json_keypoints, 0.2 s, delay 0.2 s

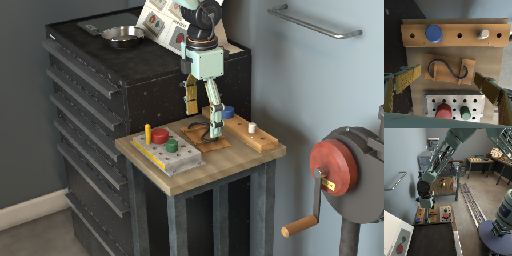R 886 16 16, 0 0 -100, -14 -99 0, 158. Camera -7 -1423 858, 45 77 -45, 85 -52 -3
{"arm": {"points": [886.4, 15.8, 136.3, 898.5, 104.6, 16.7, 873.9, -71.8, 15.9]}}

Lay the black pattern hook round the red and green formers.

{"arm": {"points": [887.2, 17.0, 116.7, 896.9, 87.9, -3.6, 877.1, -54.7, -3.0]}}
